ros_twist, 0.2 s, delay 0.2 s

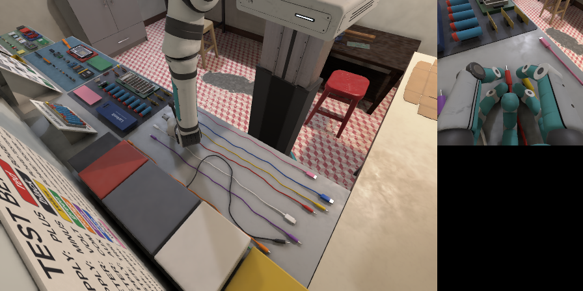R 439 -194 17, -25 -80 -55, -43 60 -68, 25, tips 0 -28 147, 28 -9 147, 7 10 146, 12 -17 93, -11 -4 146. Base. Camera 717 393 669, -40 -44 -80, -72 70 -3

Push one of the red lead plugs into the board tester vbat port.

twist: {linear: {x: -0.001, y: 0.000, z: -0.004}, angular: {x: 0.00, y: 0.00, z: 0.00}}
gripper: {position: 0.025}
thumb: {thumb_x: 0.000, thumb_y: 0.000, thumb_z: 0.000}
index: {index_x: 0.000, index_y: 0.000, index_z: 0.000}
middle: {middle_x: 0.000, middle_y: 0.000, middle_z: 0.000}
ring: {ring_x: 0.000, ring_y: 0.000, ring_z: 0.000}
little: {little_x: 0.000, little_y: 0.000, little_z: 0.000}
cmd_vel: {linear: {x: 0.000, y: 0.000}, angular: {z: 0.00}}
